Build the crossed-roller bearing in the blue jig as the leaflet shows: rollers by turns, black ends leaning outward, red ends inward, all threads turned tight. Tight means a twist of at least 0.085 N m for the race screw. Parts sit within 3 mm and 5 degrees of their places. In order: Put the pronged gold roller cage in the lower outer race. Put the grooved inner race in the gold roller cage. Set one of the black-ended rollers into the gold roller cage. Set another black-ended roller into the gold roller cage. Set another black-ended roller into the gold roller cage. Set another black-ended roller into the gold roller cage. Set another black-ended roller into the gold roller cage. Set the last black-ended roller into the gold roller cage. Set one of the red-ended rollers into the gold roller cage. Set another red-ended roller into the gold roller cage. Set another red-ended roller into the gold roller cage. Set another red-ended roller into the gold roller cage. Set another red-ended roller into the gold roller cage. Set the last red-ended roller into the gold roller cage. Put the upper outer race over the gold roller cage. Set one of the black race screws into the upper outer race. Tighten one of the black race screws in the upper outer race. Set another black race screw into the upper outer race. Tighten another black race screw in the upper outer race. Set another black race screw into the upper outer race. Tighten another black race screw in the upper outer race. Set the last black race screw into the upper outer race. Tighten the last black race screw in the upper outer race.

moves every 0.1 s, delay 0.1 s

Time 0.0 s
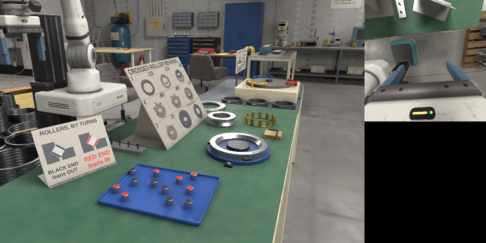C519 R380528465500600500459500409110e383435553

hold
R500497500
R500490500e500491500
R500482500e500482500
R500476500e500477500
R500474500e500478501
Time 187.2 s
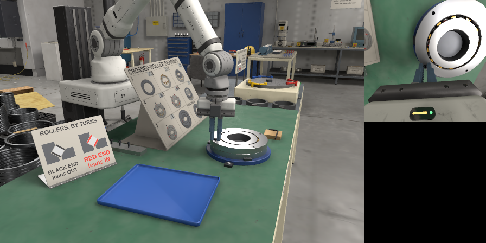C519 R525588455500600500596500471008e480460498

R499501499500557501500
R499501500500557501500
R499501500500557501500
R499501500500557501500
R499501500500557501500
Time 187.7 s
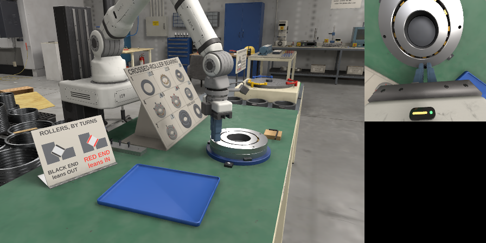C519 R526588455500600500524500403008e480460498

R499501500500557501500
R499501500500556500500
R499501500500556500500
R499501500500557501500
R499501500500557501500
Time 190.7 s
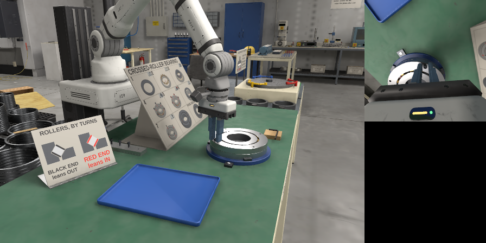C519 R525589455500600500422500563015e480460498

R500500500500445500500
R500500500500445500500
R500499500500445500500
R500499500500445500500
R500500500500444500500
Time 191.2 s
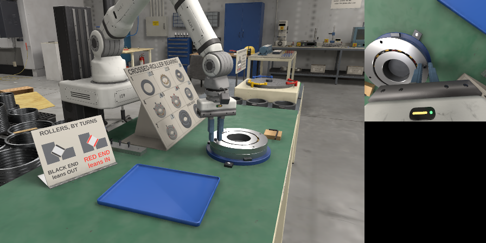C519 R525588455500600500405500468015e480460498

R500500501500444500500
R500500500500445500500
R500499500500445500500
R500500500500445500500
R500500500500445500500
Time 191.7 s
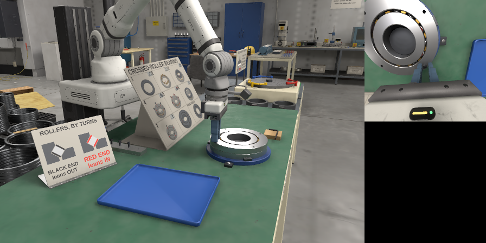C519 R525589455500600500476500403015e480460498

R500500500500445500500
R500499500500444500500
R499499500500444500500
R499499500500445500500
R500500500500445500500
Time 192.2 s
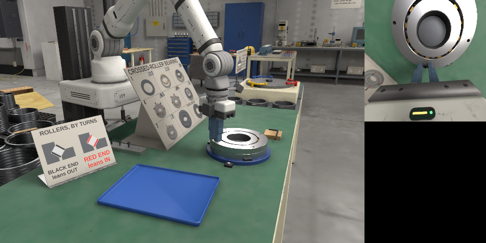C519 R525588455500600500570500428015e480460498

R500500500500445500500
R500500501500448500500
R500500500500467500500
hold
R500500500500498500500
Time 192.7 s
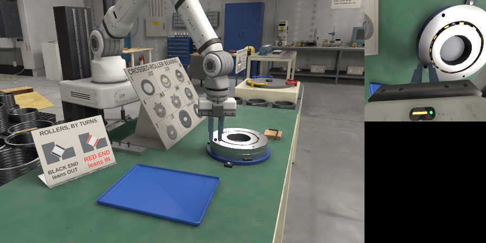C519 R525589455500600500600500499015e480460498

R500499500500500500485
hold
hold
hold
hold
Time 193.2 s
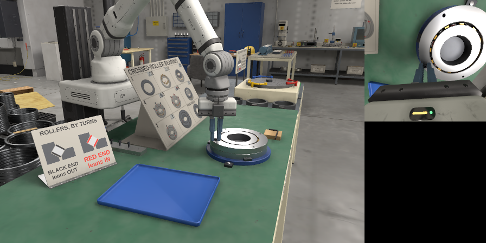C519 R525588455500600500600500499009e480460498

hold
R499500500500522500500
R499500500500545500500
R499500500500555500500
R500500500500555500500
R500500500500555500500
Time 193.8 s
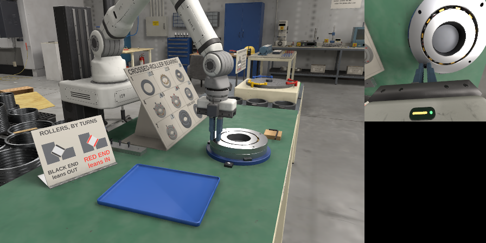C519 R525588455500600500587500450008e480460498

R500500500500555500500
R500500500500555500500
R500500500500555500500
R500500500500555500500
R500500500500555500500
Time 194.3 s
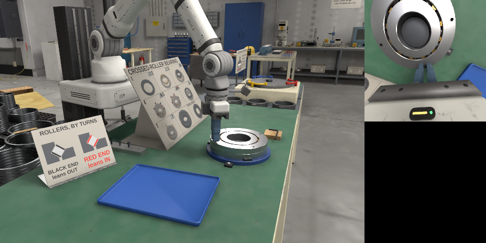C519 R525588455500600500505500400008e480460498

R500500500500556500500
R500500500500556501500
R500500500500555501500
R500500500500555500500
R500500500500555500500
